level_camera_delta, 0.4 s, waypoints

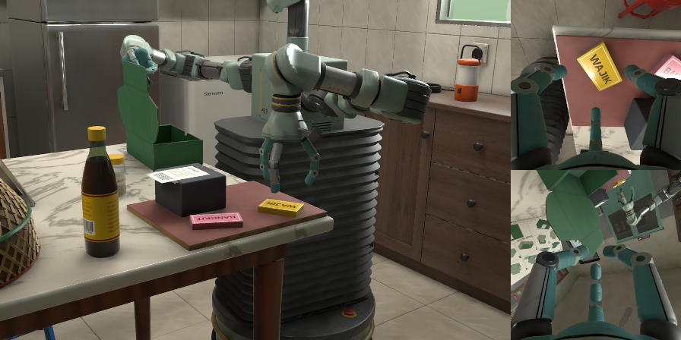R -347 228 1871, 26 19 -95, 57 -82 -2, 26, tips 0 -21 147, 18 10 147, -18 10 147. L 68 374 1239, 0 100 0, -37 0 -93, 91, tips 0 54 147, 47 -27 146, -46 -27 146. Base. Camera 453, 1 27 96, 100 -2 0

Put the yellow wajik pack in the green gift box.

R500500500500500500501t500500500i500500500m500500500 L500551500500500500501i500500500m500500500 B500500500
